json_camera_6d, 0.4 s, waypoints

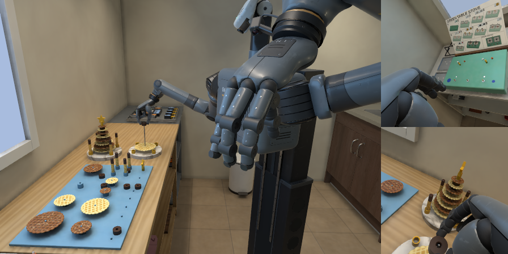R -264 -27 1443, 4 100 -3, -100 4 -2, 12, tips 17 26 123, 25 64 125, 6 45 63, -14 43 56. L 82 17 346, -1 95 30, 73 -20 66, 96, tips 17 13 122, 29 -106 123, 6 -107 125, -18 -107 121. Base. Camera 596, 1 -95 -30
{"right": {"position": [-0.264, -0.027, 1.443], "rotation": [0.018, -0.027, -0.999, -0.999, 0.037, -0.019], "gripper": 0.012, "thumb": [0.017, 0.026, 0.123], "index": [0.025, 0.064, 0.125], "middle": [0.006, 0.045, 0.063], "ring": [-0.014, 0.043, 0.056]}, "left": {"position": [0.082, 0.017, 0.346], "rotation": [-0.687, -0.223, 0.692, 0.727, -0.201, 0.657], "gripper": 0.096, "thumb": [0.017, 0.013, 0.122], "index": [0.029, -0.106, 0.123], "middle": [0.006, -0.107, 0.125], "ring": [-0.018, -0.107, 0.121]}, "base": [0.000, 0.000, 0.000]}

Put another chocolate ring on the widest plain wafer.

{"right": {"position": [-0.265, 0.040, 1.465], "rotation": [0.018, -0.026, -1.000, -0.999, 0.037, -0.019], "gripper": 0.000, "thumb": [0.019, 0.035, 0.121], "index": [0.024, 0.054, 0.122], "middle": [0.006, 0.044, 0.064], "ring": [-0.014, 0.043, 0.056]}, "left": {"position": [0.082, 0.017, 0.346], "rotation": [-0.687, -0.223, 0.692, 0.727, -0.201, 0.657], "gripper": 0.096, "thumb": [0.017, 0.013, 0.122], "index": [0.029, -0.106, 0.123], "middle": [0.006, -0.107, 0.125], "ring": [-0.018, -0.107, 0.121]}, "base": [0.000, 0.000, 0.000]}
